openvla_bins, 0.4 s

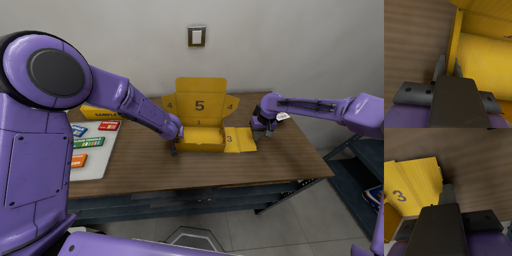R 310 45 697, 1 65 76, 100 2 -3, 0. L -82 35 704, 0 19 98, 100 4 -1, 14. Base. Head 7 49. Camera 580, 0 -65 -76

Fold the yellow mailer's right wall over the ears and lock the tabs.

116 108 105 128 128 128 1 128 128 128 128 128 128 27 128 128 128 128 128
